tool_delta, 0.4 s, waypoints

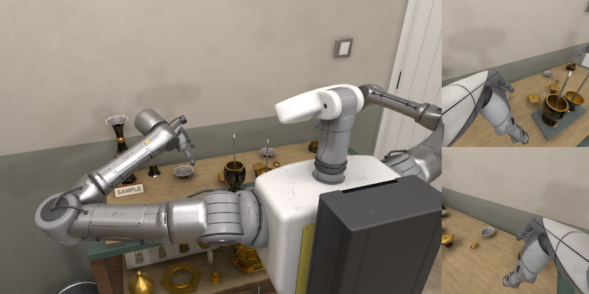R 444 642 1310, -45 86 -23, -46 0 89, 57, tips 10 1 134, 16 101 135, 7 47 80, -11 44 71. L -115 576 1011, 50 86 7, 12 0 -99, 66, tips 10 5 134, 16 -107 135, 7 -47 80, -11 -43 71. Base. Camera 1593, -1 48 88, 100 3 0

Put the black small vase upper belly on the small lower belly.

R409583520508499487501t500500500i500499500m500500500r500500500 L421521435508500485500t500500500i500499500m500500500r500500500 B500500500
